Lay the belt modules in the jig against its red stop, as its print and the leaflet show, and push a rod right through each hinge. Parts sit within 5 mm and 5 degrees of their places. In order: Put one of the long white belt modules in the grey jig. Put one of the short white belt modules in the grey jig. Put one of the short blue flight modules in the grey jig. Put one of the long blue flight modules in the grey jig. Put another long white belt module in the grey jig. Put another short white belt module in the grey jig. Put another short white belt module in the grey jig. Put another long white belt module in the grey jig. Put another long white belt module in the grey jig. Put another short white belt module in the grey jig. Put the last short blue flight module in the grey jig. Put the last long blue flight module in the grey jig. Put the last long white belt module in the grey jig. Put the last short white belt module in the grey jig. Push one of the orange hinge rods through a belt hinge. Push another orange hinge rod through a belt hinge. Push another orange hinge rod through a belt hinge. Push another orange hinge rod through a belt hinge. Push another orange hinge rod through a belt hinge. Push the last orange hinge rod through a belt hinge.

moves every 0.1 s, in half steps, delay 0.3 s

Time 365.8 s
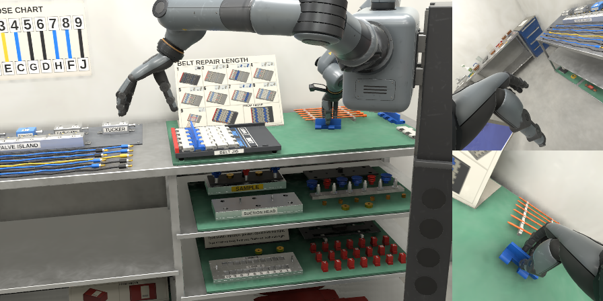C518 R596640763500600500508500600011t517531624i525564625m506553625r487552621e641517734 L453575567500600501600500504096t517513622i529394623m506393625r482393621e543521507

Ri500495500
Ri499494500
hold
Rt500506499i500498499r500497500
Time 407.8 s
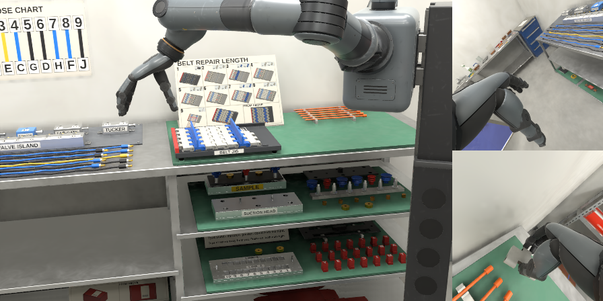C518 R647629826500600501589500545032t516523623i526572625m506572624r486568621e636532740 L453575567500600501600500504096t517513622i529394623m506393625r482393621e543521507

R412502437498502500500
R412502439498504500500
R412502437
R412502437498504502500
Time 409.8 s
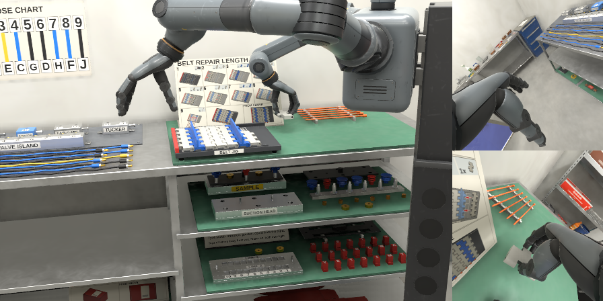C518 R550629757500600500597500522032t517524623i526572625m506572624r486567621e604541744 L453575567500600501600500504096t517513622i529394623m506393625r482393621e543521507

R426514454500508502500
R437522465
R454526481500502500500
R469524493
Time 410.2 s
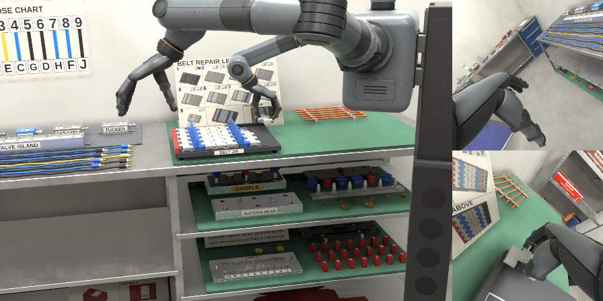C518 R532630744500600500599500514032t517524623i526572625m506572624r486567621e588548740 L453575567500600501600500504096t517513622i529394623m506393625r482393621e543521507

R484514498
R496504500
hold
hold
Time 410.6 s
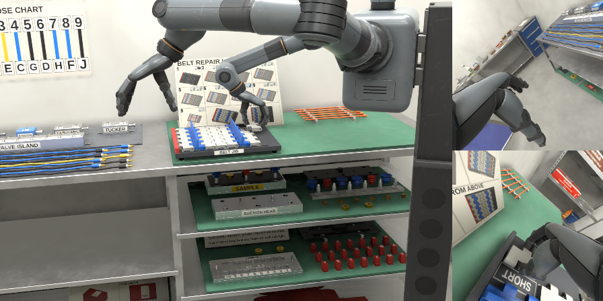C518 R523634740500600500599500513032t517524623i526572625m506572624r486567621e577553734 L453575567500600501600500504096t517513622i529394623m506393625r482393621e543521507

R498504502502498500500
R491506505504496498500
R488506503504496498500
R486504501t501513497i499491498m500496499r500499500
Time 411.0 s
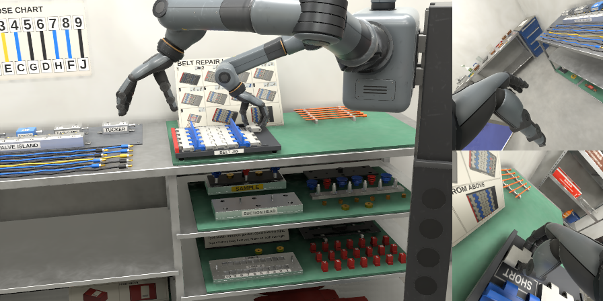C518 R522635740500600500599500513032t517524623i526572625m506572624r486567621e576554733 L453575567500600501600500504096t517513622i529394623m506393625r482393621e543521507

Rt500505499i500497499m500499499
R498500500t500499500i500501500m500501500r500501500
Rt500499500i500502500m500501500r500502500
Rt500499500i500502500m500502500r500503500
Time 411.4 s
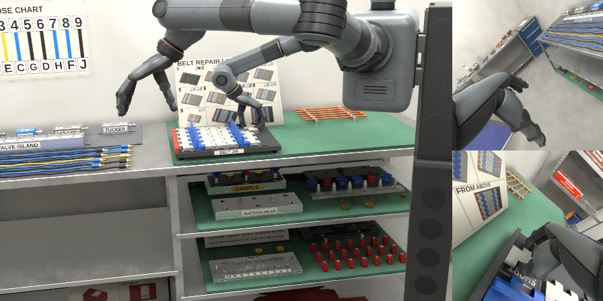C518 R520636741501600502599499515032t517523623i526572625m506572624r486567621e573555731 L453575567500600501600500504096t517513622i529394623m506393625r482393621e543521507

Rt500498500i500502500m500503500r500503500
Rt500498500i500502500m500503500r500503500
Rt500498500m500501500
R502500500500500502500t500498500r500505500
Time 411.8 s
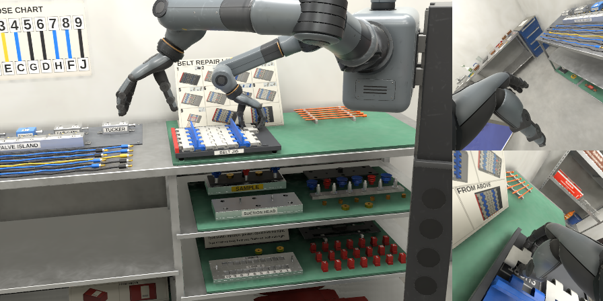C518 R520636741501600502599499515037t517521623i526575625m506574624r485570621e573555731 L453575567500600501600500504096t517513622i529394623m506393625r482393621e543521507

R506496503500500516500
R507492507499502530500
R512490505498502536500
R512490501498502538500
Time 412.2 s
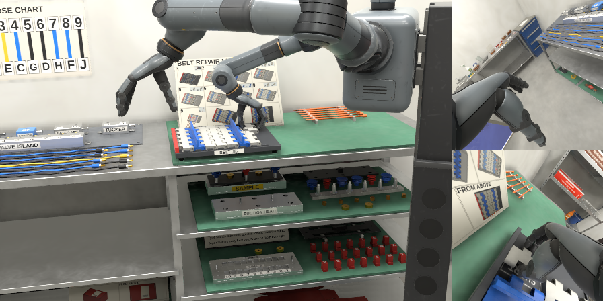C518 R520636741500600502599500515040t517519623i526576625m506576624r485573621e573555731 L453575567500600501600500504096t517513622i529394623m506393625r482393621e543521507

R513492495498502538500
R513492489498502536500
R511494489499502528500
R507496491498500518500
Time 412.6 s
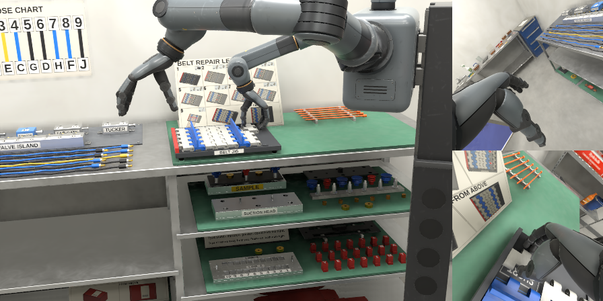C518 R521634741471596502595528513041t517518623i526576625m506576624r485576621e588550739 L453575567500600501600500504096t517513622i529394623m506393625r482393621e543521507

R503498494499500508500
hold
hold
R494502499
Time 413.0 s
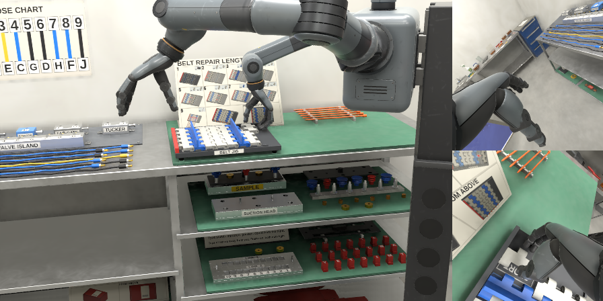C518 R522633739455589501589545512041t517518623i526576625m506576624r485576621e600546743 L453575567500600501600500504096t517513622i529394623m506393625r482393621e543521507

R490502497
R486502497500498502500
R482500496
R480500496500500500500
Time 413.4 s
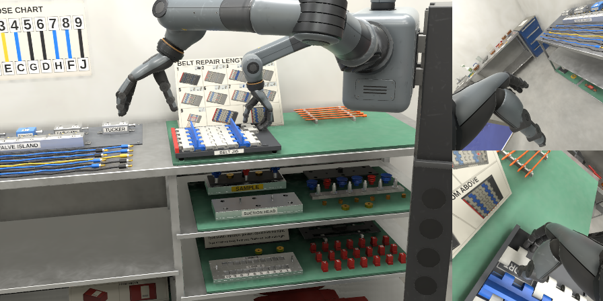C518 R521634739454589501588545512041t517518623i526576625m506576624r485576621e600546743 L453575567500600501600500504096t517513622i529394623m506393625r482393621e543521507

R482500496
R484500496
R486500499
R492500499
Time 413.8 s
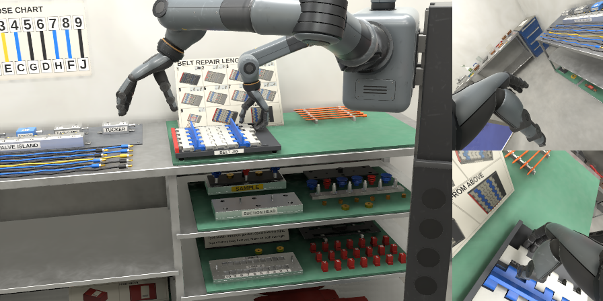C518 R518634738454589501588546513041t517518623i526576625m506576624r485576621e597547742 L453575567500600501600500504096t517513622i529394623m506393625r482393621e543521507

hold
hold
R506488501
R510474501
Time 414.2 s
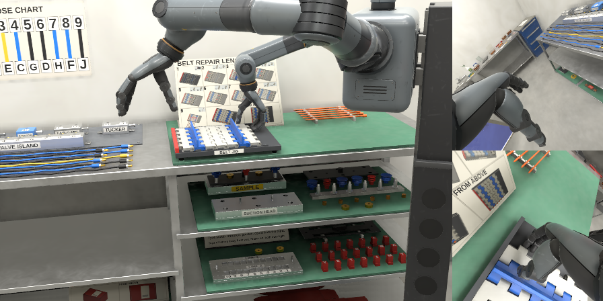C518 R515634738454589501588546513041t517518623i526576625m506576624r485576621e594548742 L453575567500600501600500504096t517513622i529394623m506393625r482393621e543521507

R512464501
R512458501
R510460501
R506468501
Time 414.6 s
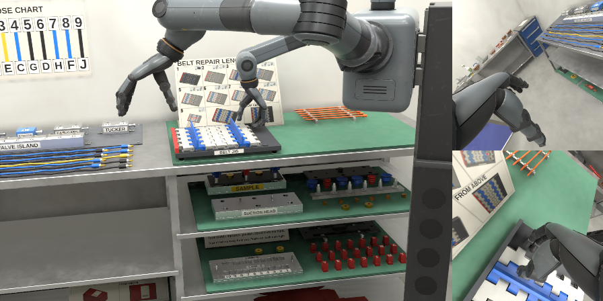C518 R516631738454589501588546513041t517518623i526576625m506576624r485576621e596547742 L453575567500600501600500504096t517513622i529394623m506393625r482393621e543521507

R504482500e506486501
Re502492500
hold
hold
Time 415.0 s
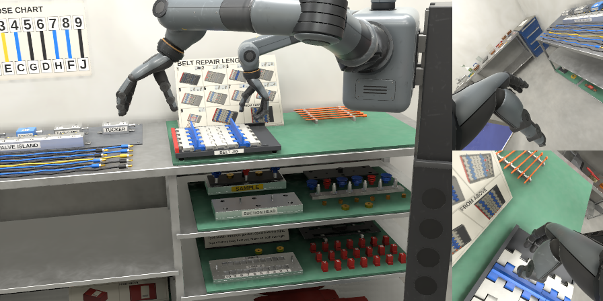C518 R518622738454589501588546513041t517518623i526576625m506576624r485576621e599543743 L453575567500600501600500504096t517513622i529394623m506393625r482393621e543521507

hold
Rt500496501i500504501m500496498r500499500
Rt500487502i501514502m500481488r501486494
Rt500477501i502521501m500473472r502468476
Rt500474498i502522498m500475458r502467457
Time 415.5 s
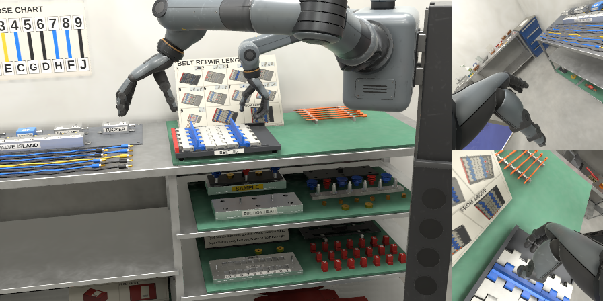C518 R519622738454589501588546513041t517518623i526576625m506576624r485576621e599542743 L453575567500600501600500504096t517513622i529394623m506393625r482393621e543521507

Rt500481497i501515497m500486468r501481459
Rr500494473
Rm500498493r500501488
Rm500500495r500500493
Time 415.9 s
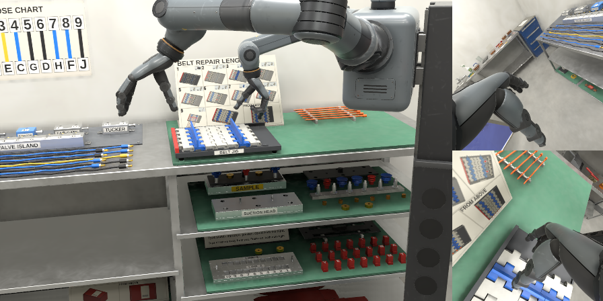C518 R519622738454589501588546513059t517497624i528597626m506548596r487545597e599542743 L453575567500600501600500504096t517513622i529394623m506393625r482393621e543521507

hold
hold
hold
hold
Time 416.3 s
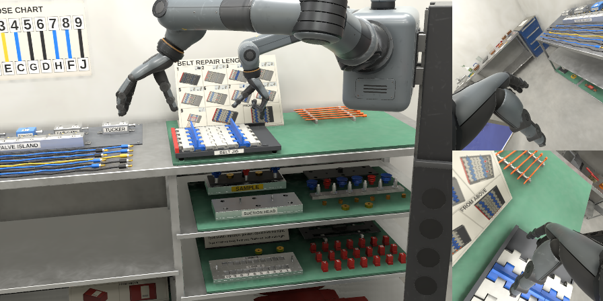C518 R519622738454589501588546513070t516487622i529605624m506543576r487541568e599542743 L453575567500600501600500504096t517513622i529394623m506393625r482393621e543521507

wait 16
R515500510500494498500t501510502i500497501
R532500519501488494500t500516501i499491501
R549502527503482490500t500517497i499489501
R563502533503476488500t500513492i499488499
R576504540505470488500t500512486i499489494
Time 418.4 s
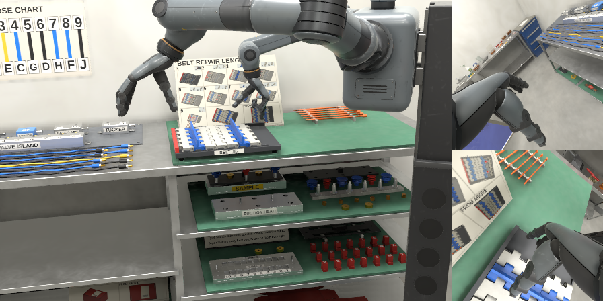C518 R520622739454589500588545514069t517489622i529604624m506543575r487540567e600542743 L453575567500600501600500504096t517513622i529394623m506393625r482393621e543521507

R584504545505468486500t500511488i499488488
R588504547508466485500t500511492i499489486
R588504547510466485500t500510497i499490490
R586502545509466487500t500510499i499490495
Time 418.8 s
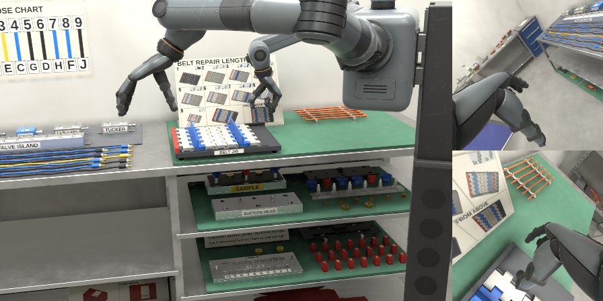C518 R531623744461592496588539528043t517508618i528591625m506543575r487540567e610538744 L453575567500600501600500504096t517513622i529394623m506393625r482393621e543521507

R588504545509468487500t500510500i499490499
R588504545509468487500i499489500
R588504545511466487500t500496499i500499499m500500499
R588502545513466489500t501500498i500497497m500500497r500500498
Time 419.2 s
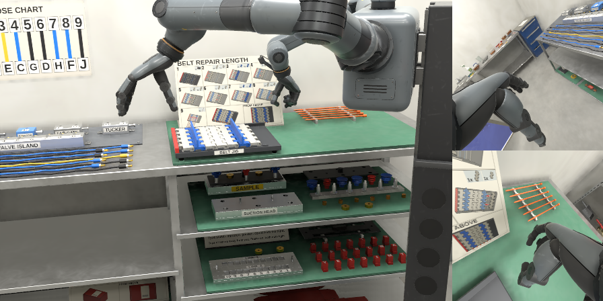C518 R553624756473596493580526555020t517523608i526574609m506543575r487540567e623531743 L453575567500600501600500504096t517513622i529394623m506393625r482393621e543521507

R588502545513466489500t500497500i500497500m500501500r500500501
R588504543513468491500t500501501m500500501r500500501
R588504543515468491500t500503500r500500501e550468465
R586504543515466491500t500503499i500498499
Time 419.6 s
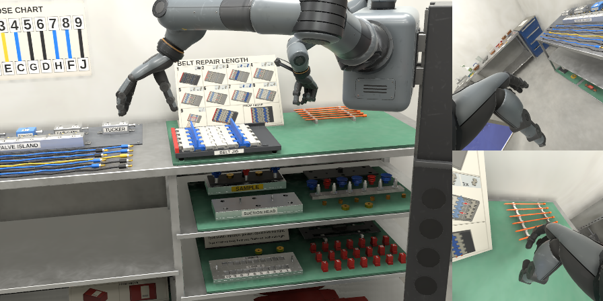C518 R570625765482598494567516573012t517526608i526567609m506544575r487540567e635523738 L453575567500600501600500504096t517513622i529394623m506393625r482393621e543521507

R586504543515466493500t501507498i500494497m500500497r500500497
R590504543515468493500t500501500i500499500m500501500r500500499
R584506543515468495500t500502499i500497499m500500499r500500499
R573518536512472497500t499499501i500503501m500500502r500500502
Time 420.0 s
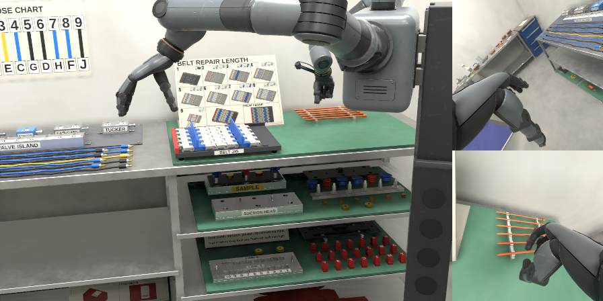C518 R591626776490599502544502590008t517528607i525563609m506544575r487540567e646516731 L453575567500600501600500504096t517513622i529394623m506393625r482393621e543521507

R557530528510480499500i500503501
R534536518508488499500m500500501r500500501
R513538507
R502524502
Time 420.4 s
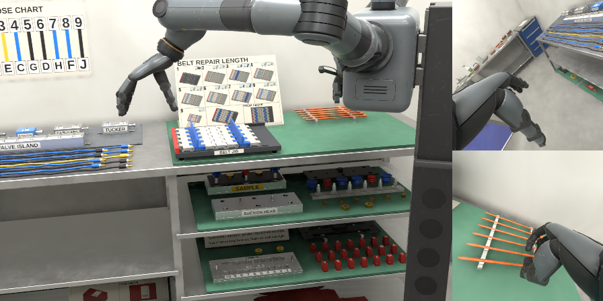C518 R610628785492599510521492597004t518531606i525560608m506544574r487540566e650511725 L453575567500600501600500504096t517513622i529394623m506393625r482393621e543521507

hold
hold
Rt500501500i500498500
Rt501504499i500497499m500500499
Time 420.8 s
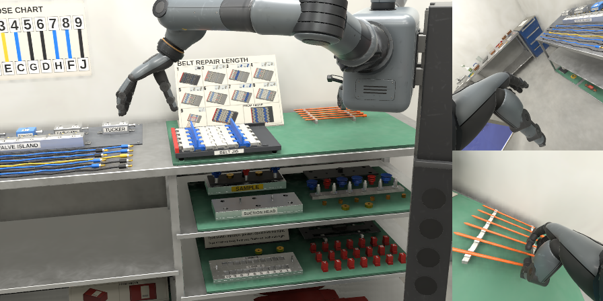C518 R614635787492599513515489598006t517530607i525563609m506544575r487540567e648514728 L453575567500600501600500504096t517513622i529394623m506393625r482393621e543521507

Rt500501500i500498500m500500499
Rm500500501
Rm500500501
hold
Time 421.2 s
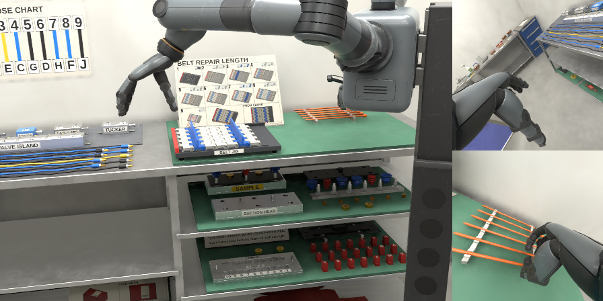C518 R614635787492599513516488598005t517531607i525562609m506544575r487540567e648514729 L453575567500600501600500504096t517513622i529394623m506393625r482393621e543521507

hold
R500514498
R500528496
R500536496
R500538498
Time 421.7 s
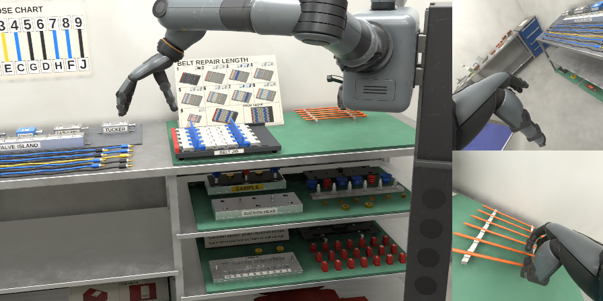C518 R614635787492599513516488598004t517532607i525561609m506544575r487540567e648514729 L453575567500600501600500504096t517513622i529394623m506393625r482393621e543521507

R500532498500500498500
R500522500
hold
R500502498
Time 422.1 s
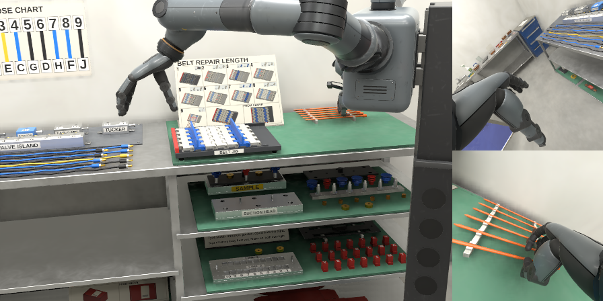C518 R614642787492599513516489598004t517532607i525561609m506544575r487540567e645518732 L453575567500600501600500504096t517513622i529394623m506393625r482393621e543521507

hold
Rt500505500i499495500
hold
Ri499495500
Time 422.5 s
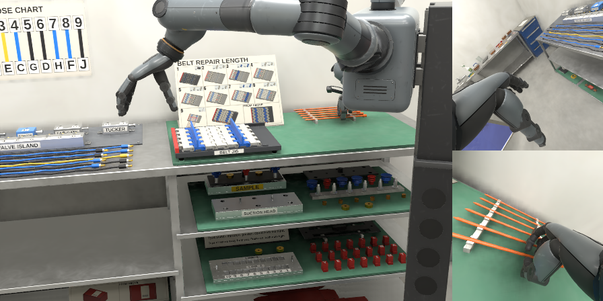C518 R614645787493599513516488598004t517532607i525561609m506544575r487540567e643520734 L453575567500600501600500504096t517513622i529394623m506393625r482393621e543521507

Rt500503500i499495500
Rt500503500i499495500
Rt500503500
R500496500t500500499i500499499m500500499
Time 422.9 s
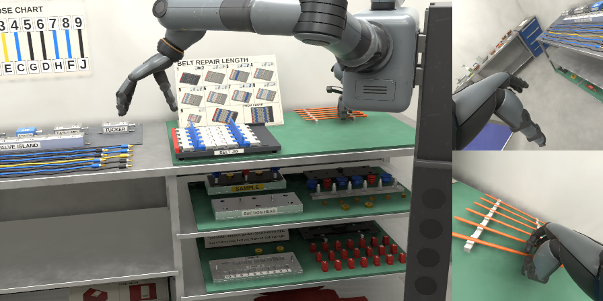C518 R614645786493599513516488598000t517536607i525556609m506544575r487540567e643520734 L453575567500600501600500504096t517513622i529394623m506393625r482393621e543521507

R500492500t501500499i500498498m500500498r500500498
R500484500m500500497r500500497
R500478500t501502500i500497499m500500497
R500474500t500503499m500500497r500501498
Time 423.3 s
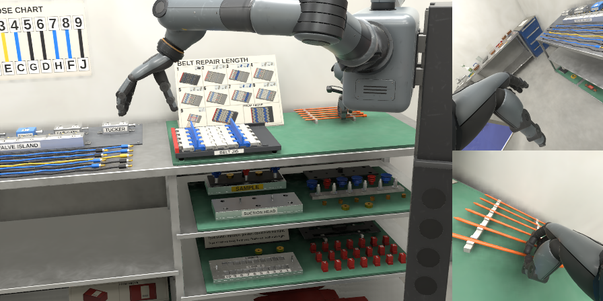C518 R614645786493599513516488598000t517537608i524553610m506544575r487540567e643520734 L453575567500600501600500504096t517513622i529394623m506393625r482393621e543521507

R502474500
R500482500
hold
hold
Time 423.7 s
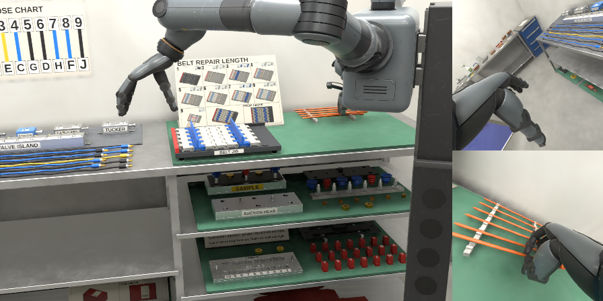C518 R614640786493599513516488598000t517537608i524552609m506544572r487540564e645517731 L453575567500600501600500504096t517513622i529394623m506393625r482393621e543521507

hold
hold
R502480500
R500458498
